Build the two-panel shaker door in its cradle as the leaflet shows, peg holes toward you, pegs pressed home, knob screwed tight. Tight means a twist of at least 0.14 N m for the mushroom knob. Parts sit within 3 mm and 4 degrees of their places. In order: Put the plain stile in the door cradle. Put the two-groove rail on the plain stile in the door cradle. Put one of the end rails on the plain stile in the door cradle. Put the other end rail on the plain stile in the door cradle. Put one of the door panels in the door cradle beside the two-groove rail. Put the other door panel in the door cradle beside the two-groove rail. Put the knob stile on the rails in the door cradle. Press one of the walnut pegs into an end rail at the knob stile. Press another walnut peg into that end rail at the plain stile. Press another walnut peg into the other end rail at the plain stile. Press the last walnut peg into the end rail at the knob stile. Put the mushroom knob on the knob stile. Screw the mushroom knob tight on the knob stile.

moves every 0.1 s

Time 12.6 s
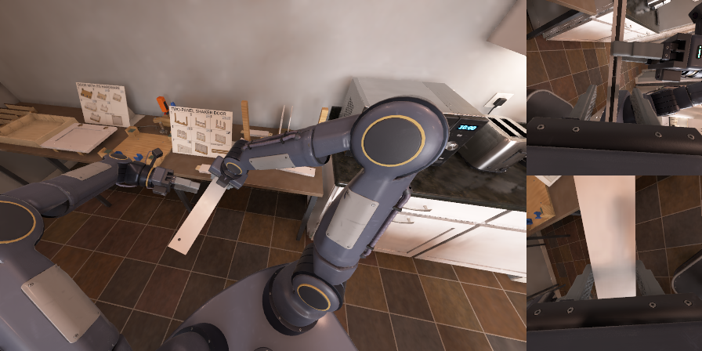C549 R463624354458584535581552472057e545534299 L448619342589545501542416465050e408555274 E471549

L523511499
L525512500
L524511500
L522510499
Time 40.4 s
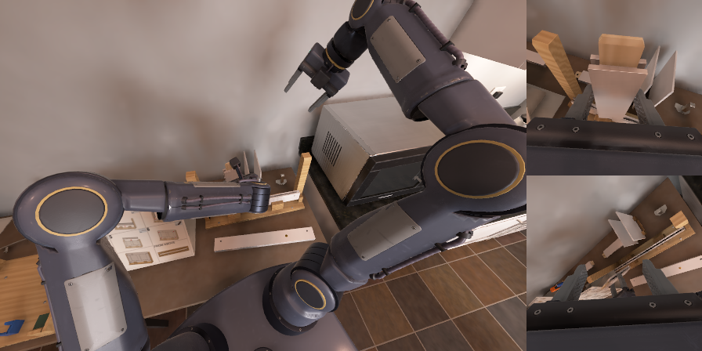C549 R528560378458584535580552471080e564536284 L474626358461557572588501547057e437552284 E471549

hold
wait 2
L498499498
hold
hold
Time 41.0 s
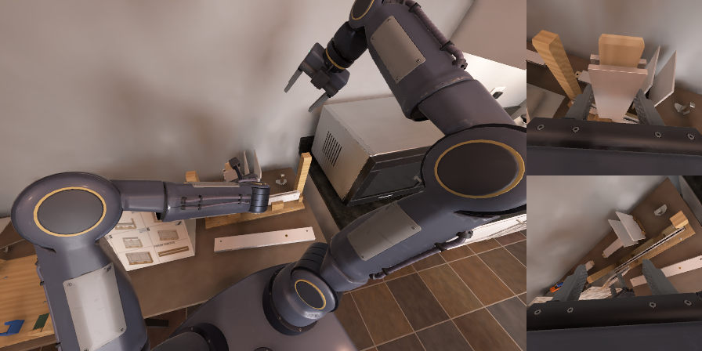C549 R528560378458584535580552471080e564536284 L474626358461557572588501547057e437552284 E471549

hold
B501501499
B505504490
B514511473
B523519455
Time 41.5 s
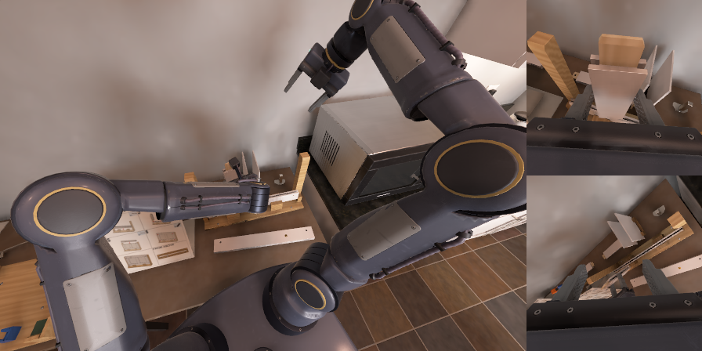C549 R528560378458584535580552471080e563536285 L473626358461557572588501547057e436552285 E471549

B531524441
L497499499 B534526435
B533525439
B529522446
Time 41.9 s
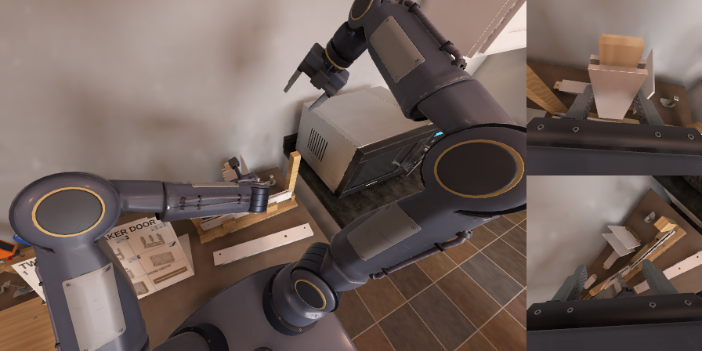C549 R528560378458584535580552471080e565536284 L474626358461557572588501547057e437552284 E471549

B520515462
B509508480
hold
hold
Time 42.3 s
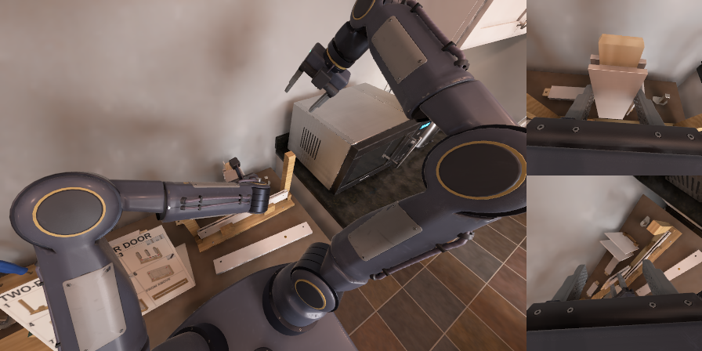C549 R529560378458584535580552471080e565536284 L474626357461557572588501547057e438552284 E471549

hold
hold
hold
hold
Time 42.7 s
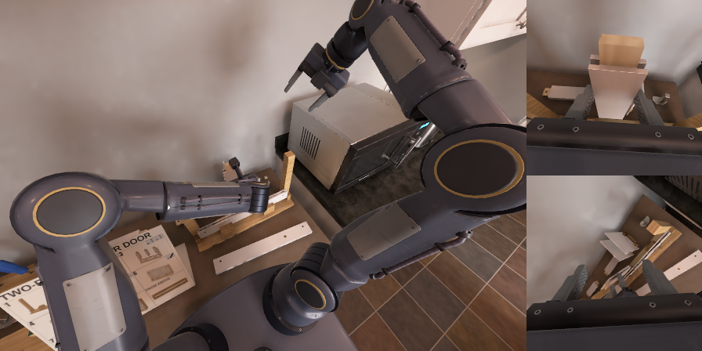C549 R528560378458584534580552471080e564536284 L474626358461557572588501547057e437552284 E471549

hold
hold
hold
L512512493
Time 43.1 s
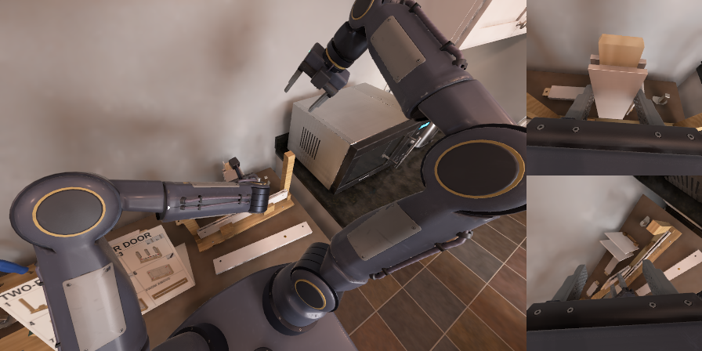C549 R528560378458584535580552471080e564536284 L474626357461557572588501547057e437552284 E471549

L523524490
L525530494500500500500
L515525502
L506516503
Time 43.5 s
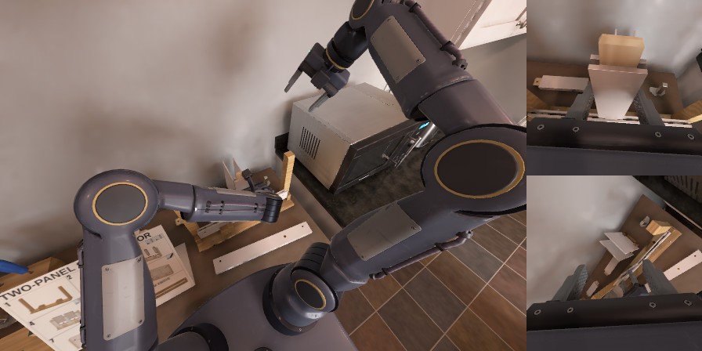C549 R528560378458584535580552471080e564536284 L482637356460558572588501548057e445557290 E471549

L502505501500500499500
L500499498
hold
hold
L499499500
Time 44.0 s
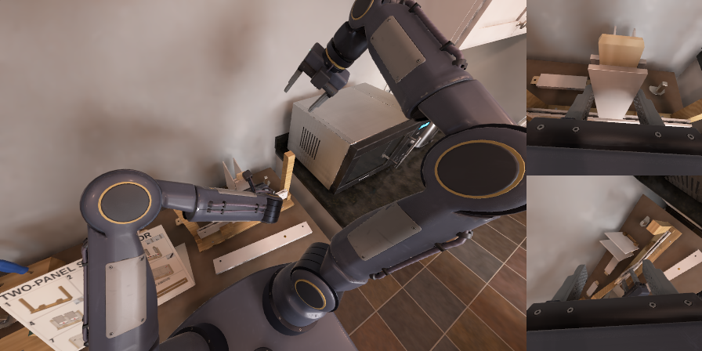C549 R528560378458584535580552471080e564536284 L482638356461558572588500548057e446558291 E471549

L499501501500499500500
L499503501
L499504500
L499504499
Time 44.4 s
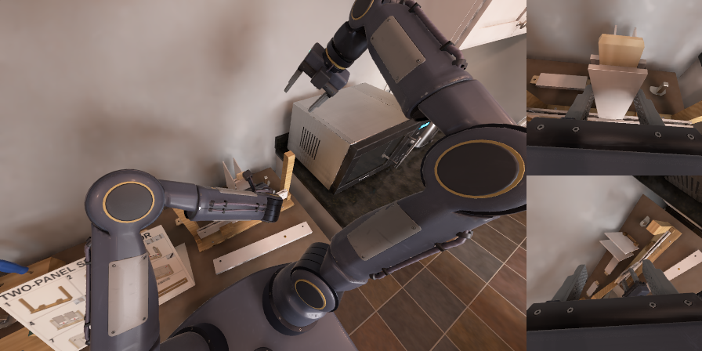C549 R528560378458584535580552471080e564536284 L482639357460558571587500548057e446559292 E471549

L499504499
L499505499
L499505498
L500505498
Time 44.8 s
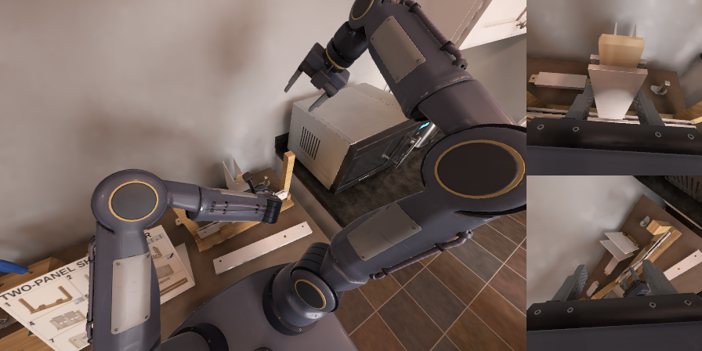C549 R528560378458584535580552471080e564536284 L482641357460558571587500549057e447560293 E471549

L500505498
L500505498
L500505498
L500505499
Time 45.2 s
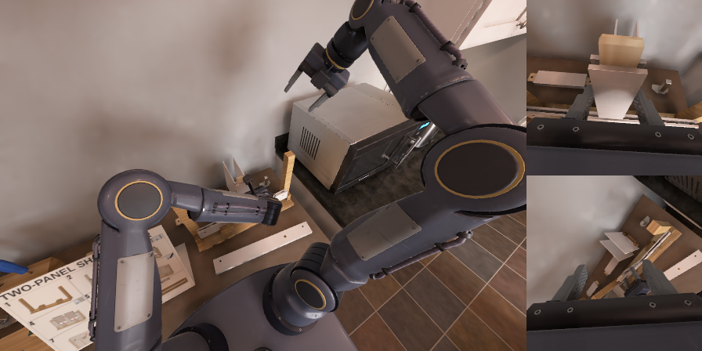C549 R528560378458584535580552471080e564536284 L482644357460558571587500549057e448561294 E471549

L500505499e500506505
L500505498
L499505498
L499504498
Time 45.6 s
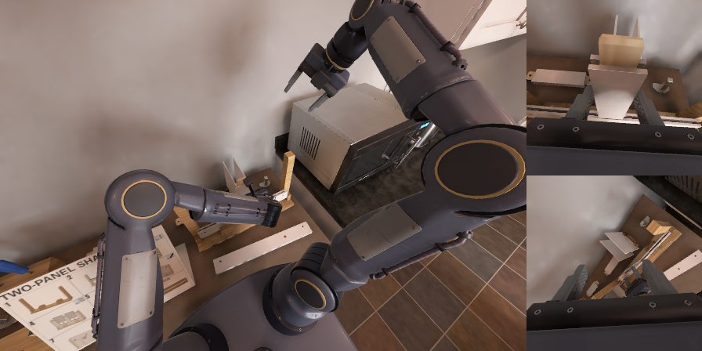C549 R528560378458584535580552471080e564536284 L482646357460558571587500548057e448563295 E471549

L500503498
L500503499
L500502499
L499501498
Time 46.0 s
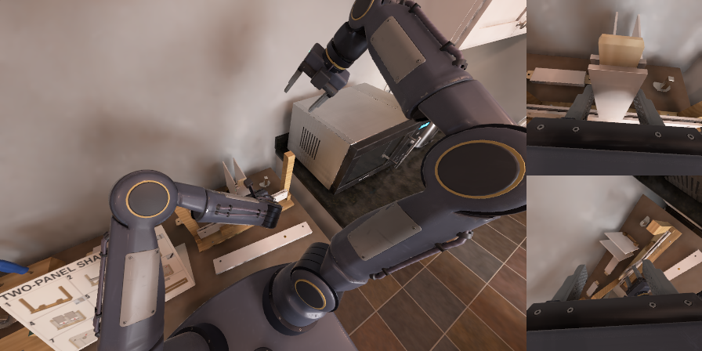C549 R528560378458584535580552471080e564536284 L482648357460558571587500548057e448564296 E471549

L499501498
hold
hold
L499500498500500500516
L499499498
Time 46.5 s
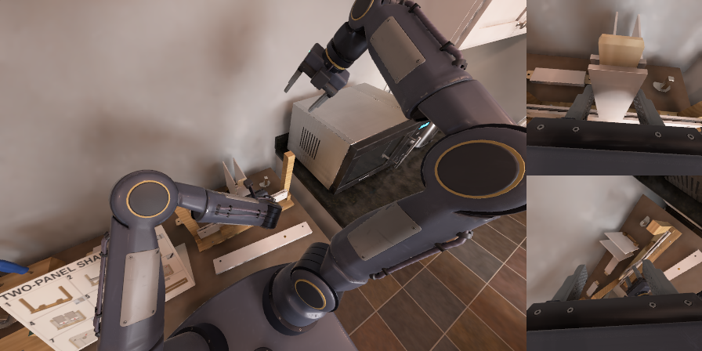C549 R528560378458584535580552471080e564536284 L482648357460558571588500548057e449564296 E471549

hold
hold
hold
hold
hold
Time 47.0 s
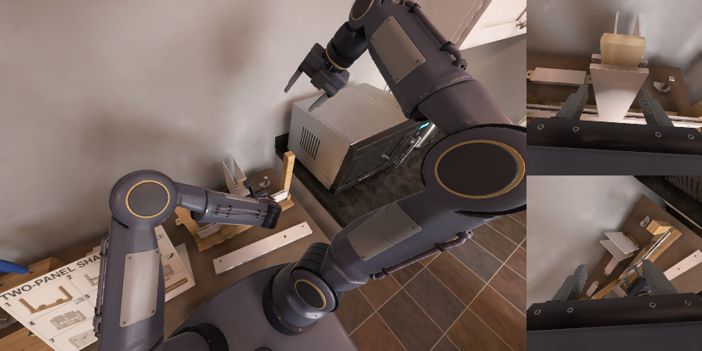C549 R528560378458584535580552471080e564536284 L482648357460558571588500548073e448564296 E471549

L501498497
L505493491
L509487484
L512481477
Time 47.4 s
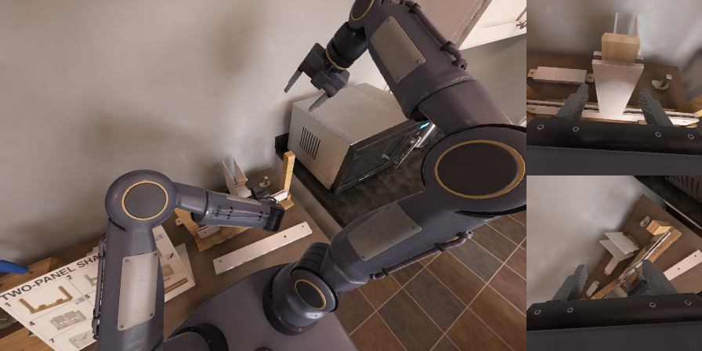C549 R528560378458584535580552471080e564536284 L484646354460558571588500548073e449562294 E471549

L511476474500499499506
L497466477501496496500e487479481
L480458482503493492500e471475475
L467457487504487486500
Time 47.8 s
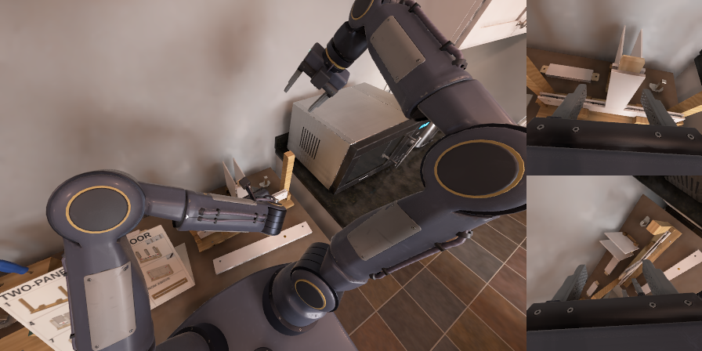C549 R528560378458584535580552471080e564536284 L481631345460559570584492554079e444553286 E471549

L465462490505482482500
L464467491506478479500
L464471492507477479500
L463474492507477479500
